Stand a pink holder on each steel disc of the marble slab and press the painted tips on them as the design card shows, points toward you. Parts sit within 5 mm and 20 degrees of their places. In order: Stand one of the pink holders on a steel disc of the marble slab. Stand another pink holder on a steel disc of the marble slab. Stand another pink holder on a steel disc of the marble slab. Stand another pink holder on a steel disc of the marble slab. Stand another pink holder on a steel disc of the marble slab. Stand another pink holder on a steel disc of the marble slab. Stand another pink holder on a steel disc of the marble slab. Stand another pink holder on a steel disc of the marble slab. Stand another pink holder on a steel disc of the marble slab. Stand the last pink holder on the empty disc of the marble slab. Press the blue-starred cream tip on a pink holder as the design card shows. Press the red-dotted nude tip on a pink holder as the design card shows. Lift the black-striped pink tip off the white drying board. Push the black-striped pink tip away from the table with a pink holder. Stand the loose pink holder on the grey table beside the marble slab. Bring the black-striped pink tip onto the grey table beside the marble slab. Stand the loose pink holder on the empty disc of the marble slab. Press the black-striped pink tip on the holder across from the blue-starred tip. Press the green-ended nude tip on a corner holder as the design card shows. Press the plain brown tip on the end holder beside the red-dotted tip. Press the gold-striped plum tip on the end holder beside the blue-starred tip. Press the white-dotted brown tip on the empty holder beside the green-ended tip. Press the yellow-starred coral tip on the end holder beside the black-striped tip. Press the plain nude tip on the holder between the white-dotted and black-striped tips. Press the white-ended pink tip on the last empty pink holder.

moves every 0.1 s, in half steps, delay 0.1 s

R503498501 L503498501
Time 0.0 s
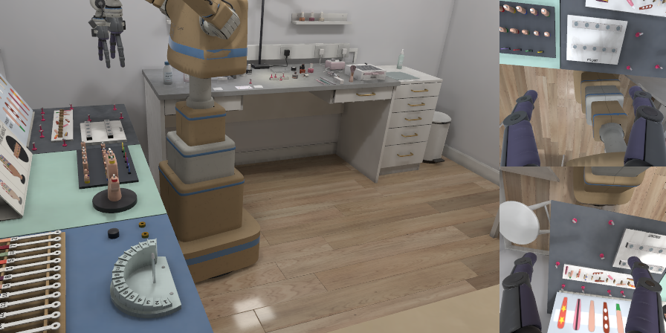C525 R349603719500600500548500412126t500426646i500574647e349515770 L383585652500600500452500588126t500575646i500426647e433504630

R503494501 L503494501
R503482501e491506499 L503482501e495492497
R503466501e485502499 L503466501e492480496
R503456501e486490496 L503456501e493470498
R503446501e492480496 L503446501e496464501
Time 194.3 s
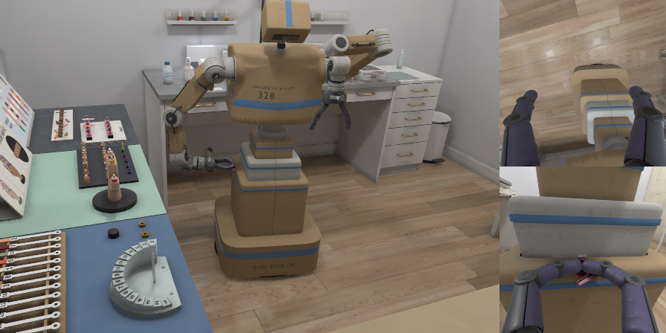C525 R492725734600505507507500400000t500491630i500506631e423661723 L584639649500600500402500483126t500575646i500426647e626564681

hold
R502498499
R504496499500498500500
R504496499
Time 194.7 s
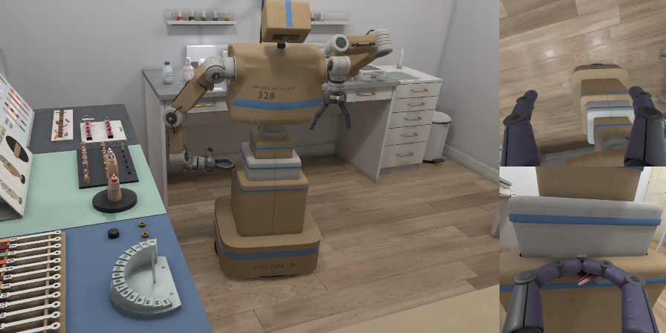C525 R492725734600505507507500400000t500491630i500506631e423661723 L584639649500600500402500483126t500575646i500426647e626564681

R502498499501498502500
R499500498501498502500
R499498498500498500500
R499498496
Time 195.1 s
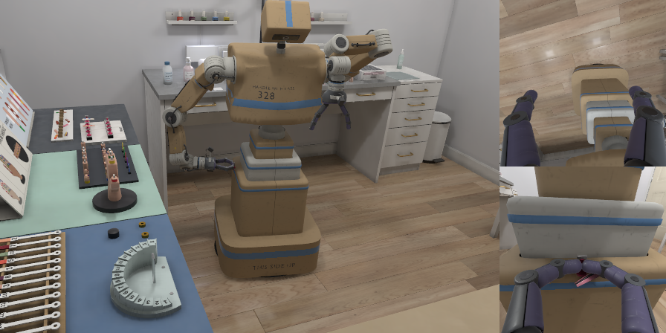C525 R492725733600505508508500400000t500491630i500506631e422661722 L584639649500600500402500483126t500575646i500426647e626564681

R497498499500496500500
R497498499
R497498497
R497498497498498501500
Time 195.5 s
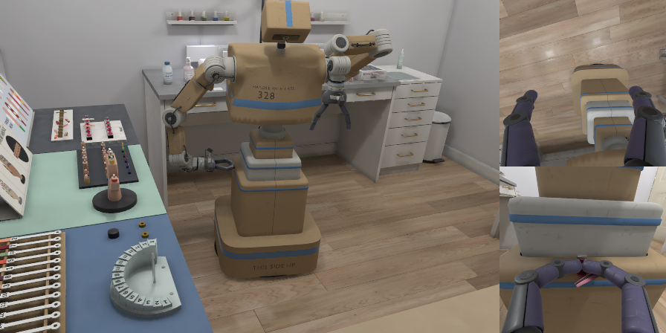C525 R491725733599505510510500401000t500491630i500506631e422661721 L584639648500600500402500483126t500575646i500426647e626564681

R497498497
R499498498500498500500
R499498498
R497498499500498500500
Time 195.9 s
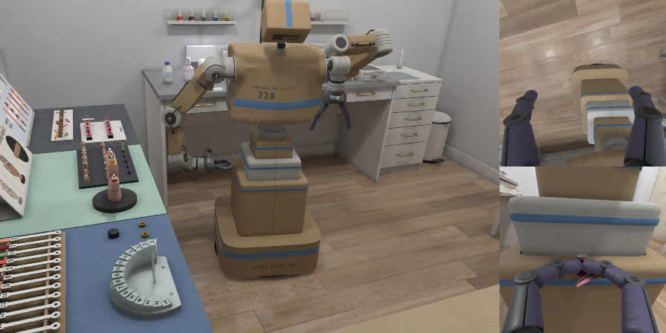C525 R491725732599505511512500401000t500491630i500506631e422661720 L584639648500600500402500483126t500575646i500426647e626564681

R497498497500496500500
R499498496
R499498498
R498498501
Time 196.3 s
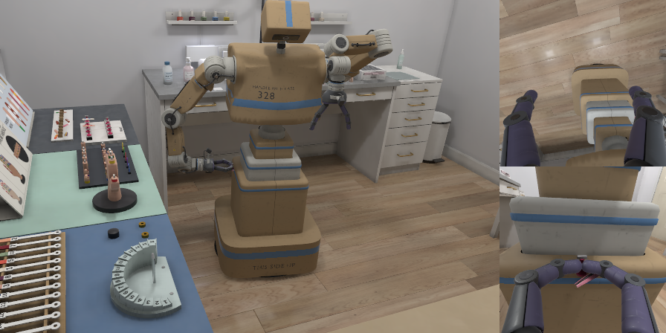C525 R490725731599505513513500401000t500491630i500506631e422661718 L584639648500600500402500483126t500575646i500426647e626564681

hold
hold
hold
R501496502500498500500
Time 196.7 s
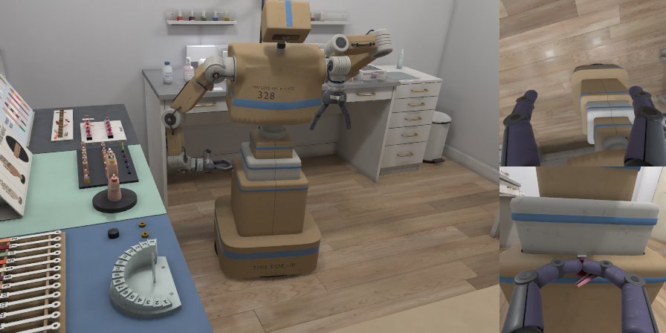C525 R490725731599505513513500401000t500491630i500506631e422661718 L584639648500600500402500483126t500575646i500426647e626564681

R499496504
R497498505
R497498505
R497498503498498501500
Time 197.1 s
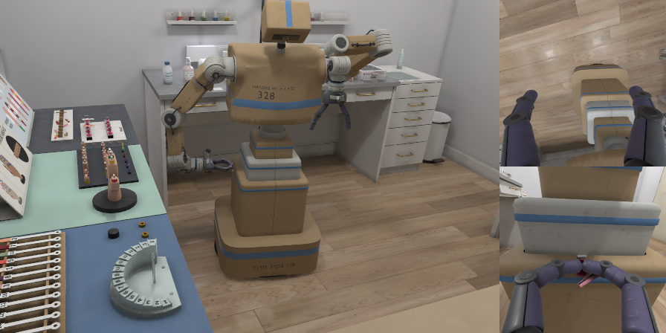C525 R489725732599505514514500401000t500491630i500506631e422661718 L584639648500600500402500483126t500575646i500426647e626564681

R495498504
R495498504500498500500
R497498505
R497498505
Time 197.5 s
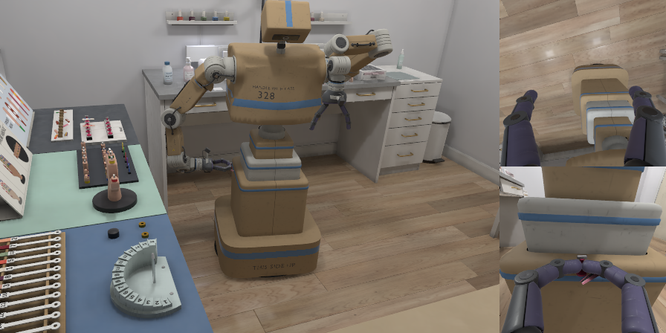C525 R488725732599505515515500401000t500491630i500506631e422661717 L584639648500600500402500483126t500575646i500426647e626564681

R497498503500498500500
R496498501
R497498499
R497498497
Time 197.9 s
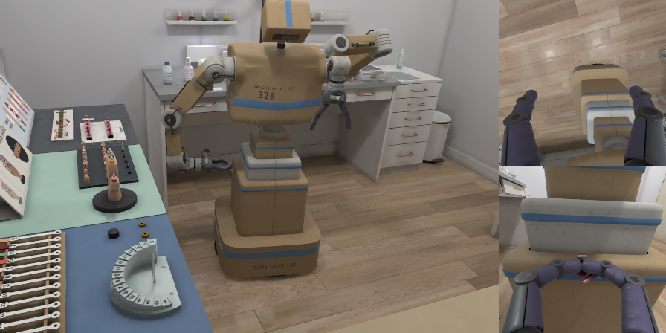C525 R487725733599505516516500401000t500491630i500506631e422661716 L584639648500600500402500483126t500575646i500426647e626564681

R497498497500498500500
R499498496
R499498496
R499498496
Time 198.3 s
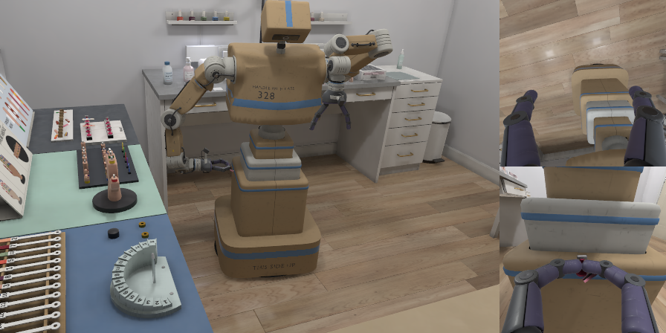C525 R487725732598505517517500401000t500491630i500506631e422661715 L584639648500600500402500483126t500575646i500426647e626564681

R499498496500498500500
R499498496
R499496496
R499496496
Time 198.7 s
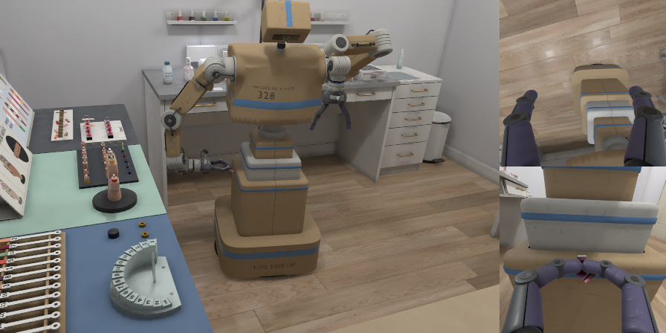C525 R486725731598505518518500402000t500491630i500506631e422661714 L584639648500600500402500483126t500575646i500426647e626564681

R499498496498498501500
hold
Ri500497498
hold
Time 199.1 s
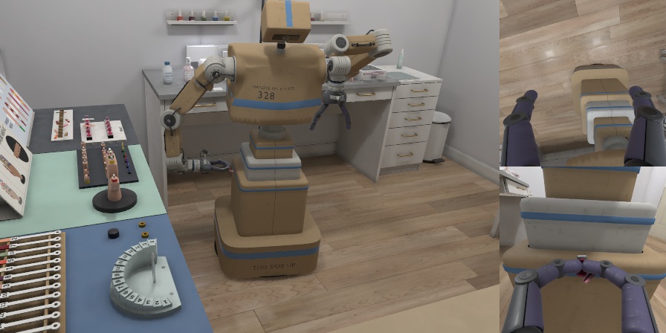C525 R486725730598505519519500402000t500491630i500506631e421661713 L584639648500600500402500483126t500575646i500426647e626564681

hold
R501496502
R501494504
R501492504
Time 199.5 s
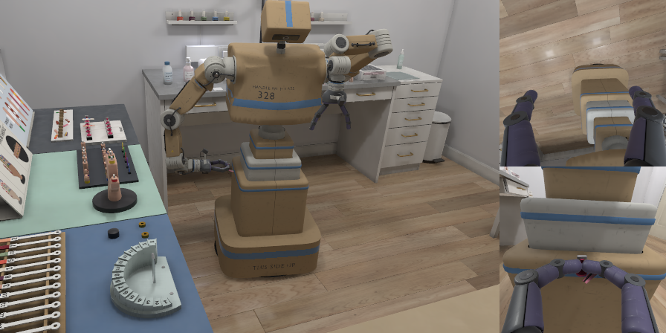C525 R486725730598505519519500402000t500491630i500506631e421661713 L584639648500600500402500483126t500575646i500426647e626564681

R502490499
R504492488500496500500
R509494476500492500500
R511496471500490500500
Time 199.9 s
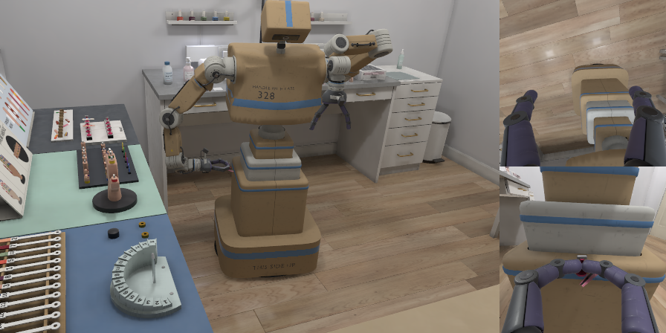C525 R486724728598505521521500402000t500491630i500506631e420660713 L584638649500600500402500483126t500575646i500426647e626564681

R511496471500490500500
R511496471500492500500
R512498473500492500500
R509502482500494500500
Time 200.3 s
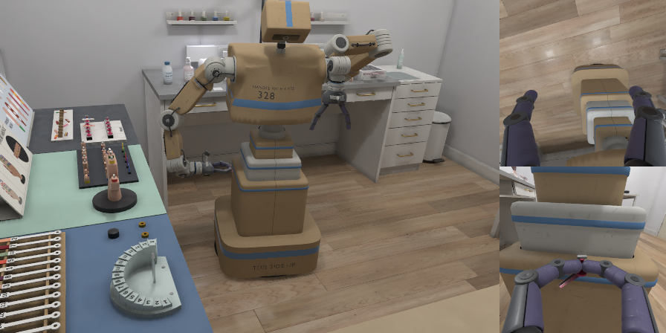C525 R489723722596505527527500404000t500491630i500506631e421660708 L584639648500600500402501483126t500575646i500426647e626564681

R504504494
R501504502
R501504502
hold
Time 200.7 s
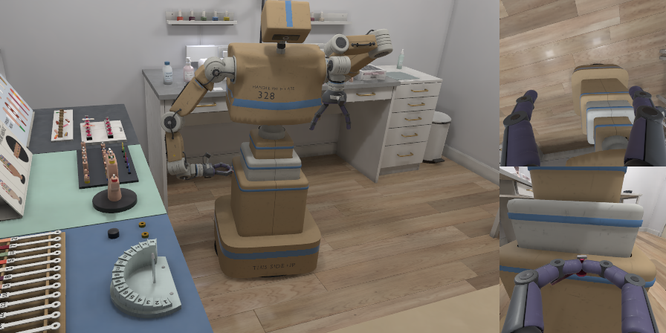C525 R489725721596505529529500404000t500491630i500506631e423661704 L584638649500600500402500483126t500575646i500426647e626564681

hold
R501498504
R502498506
R502498506500502500500
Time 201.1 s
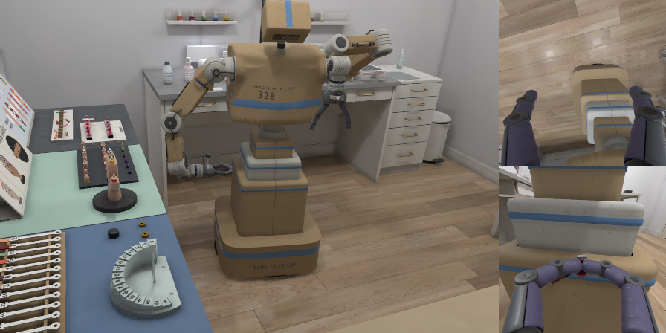C525 R489725721596505529529500404000t500491630i500506631e423662704 L584638648500600500402500483126t500575646i500426647e626564681

R502498506
R501498508
R501498508500502500500
R500498506
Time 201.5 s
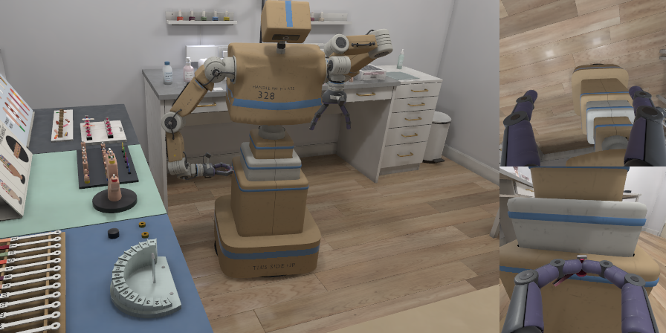C525 R489725722596505528528500404000t500491630i500506631e423662705 L584639648500600500402500483126t500575646i500426647e626564681

R500498506
R500498506
R501498508500502500500
R501496508
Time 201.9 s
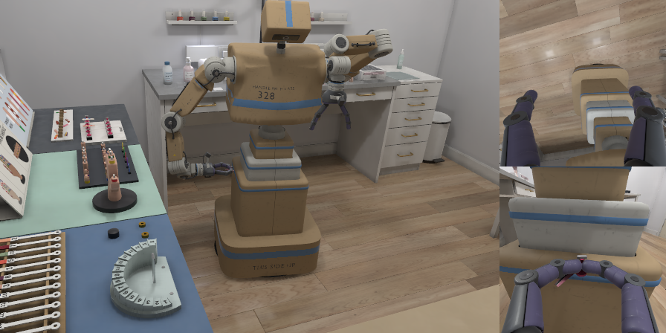C525 R489725723596505527527500404000t500491630i500506631e423662706 L584639648500600500402500483126t500575646i500426647e626564681

R500496506
R500498506498502501500
R500498506
hold
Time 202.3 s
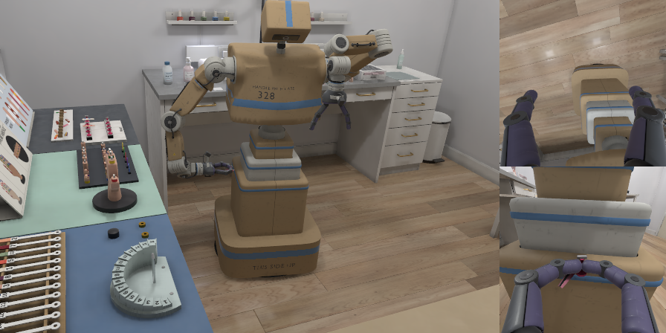C525 R489725724597505526526500403000t500491630i500506631e423662708 L584639648500600500402500483126t500575646i500426647e626564681

hold
hold
hold
R503498501
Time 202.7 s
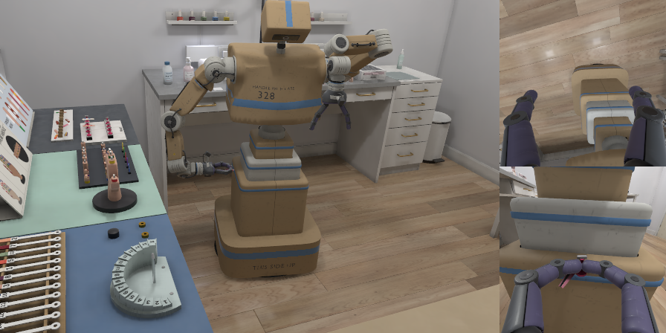C525 R489725725597505526526500403000t500491630i500506631e423662708 L584639648500600500402500483126t500575646i500426647e626564681

R504498499
R506498500500502500500
R506498500
R506498500
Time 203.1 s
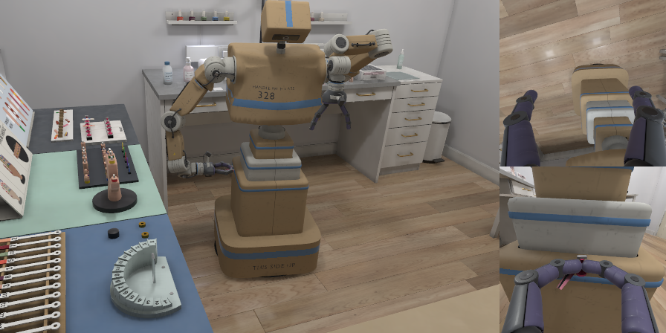C525 R490725725597505525525500403000t500491630i500506631e423662708 L584639648500600500402500483126t500575646i500426647e626564681

R506498500
R505498503
R505498503500502500500
R503498503
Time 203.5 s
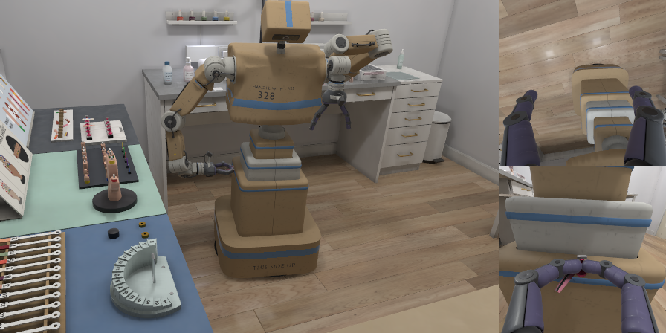C525 R491725724597505525525500403000t500491630i500506631e423662709 L584639648500600500402500483126t500575646i500426647e626564681

R501498504
R500498506
R500498506
R500496506500502500500
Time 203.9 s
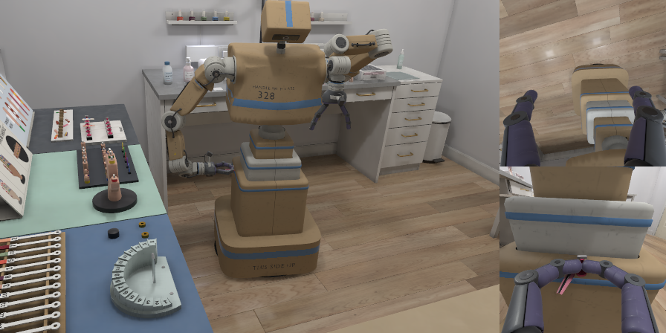C525 R491725725597505524524500403000t500491630i500506631e423662710 L584639648500600500402500483126t500575646i500426647e626564681

R500496506
R497498505
R497498505
R500498506500502500500
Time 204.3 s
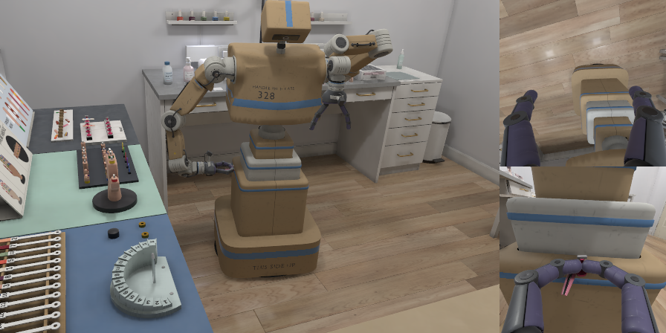C525 R491725726597505523523500403000t500491630i500506631e423662711 L584639649500600500402500483126t500575646i500426647e626564681

R500498506
hold
hold
hold
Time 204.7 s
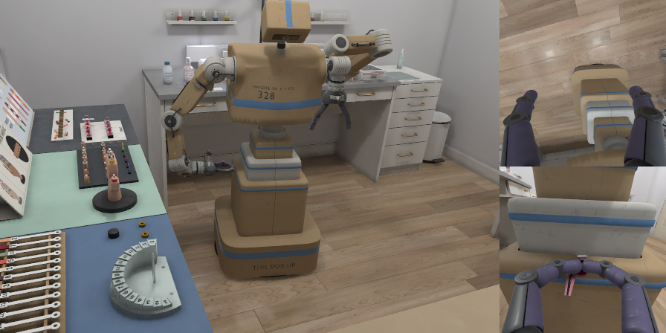C525 R491725727597505522522500402000t500491630i500506631e423662711 L584639649500600500402500483126t500575646i500426647e626564681

R503498501
R504498501
R506498500
R506498500
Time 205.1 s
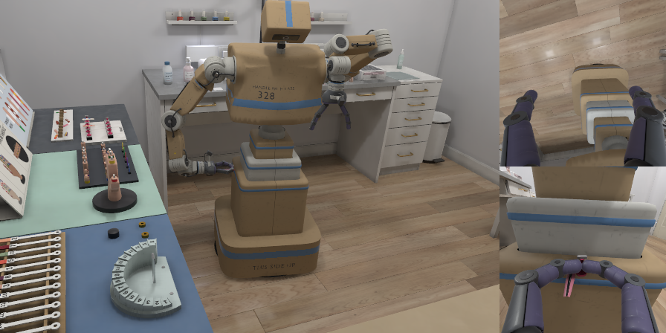C525 R491725727597505522522500402000t500491630i500506631e423662711 L584639648500600500402500483126t500575646i500426647e626564681

R507496502
R507496502
R507498502
hold
